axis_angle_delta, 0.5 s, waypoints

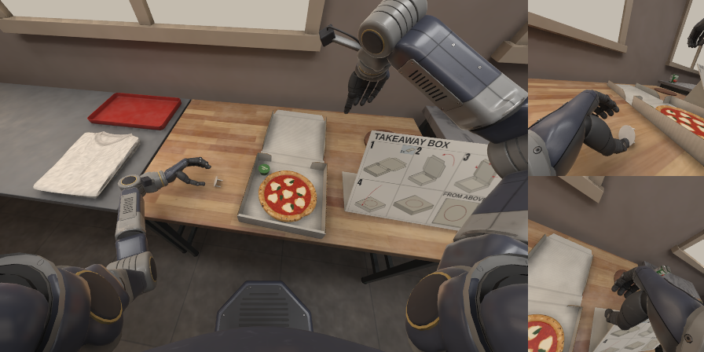R 574 -239 344, 0 0 -100, 86 -51 0, 36, tips 15 22 124, 21 72 126, 4 72 125, -13 73 121, -28 75 109. L 538 233 61, 0 -85 -53, -89 24 -38, 54, tips 15 -12 125, 21 -81 126, 4 -81 126, -12 -82 122, -28 -84 109. Base. Head 0 54. Camera 107 0 647, 59 0 -81, 0 -100 0

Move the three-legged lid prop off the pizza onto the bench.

right position: 0.0 0.0 0.0; gripper: 3.5; thumb: 0.0 0.0 0.0; index: 0.0 0.0 0.0; middle: 0.0 0.0 0.0; ring: 0.0 0.0 0.0; little: 0.0 0.0 0.0
left position: -0.7 -3.3 -3.5; rotation: 0.29 0.16 0.94 7.4; gripper: 5.4; thumb: 0.0 0.0 0.0; index: 0.0 0.1 0.0; middle: 0.0 0.0 0.0; ring: 0.0 0.0 0.0; little: 0.0 0.1 0.0
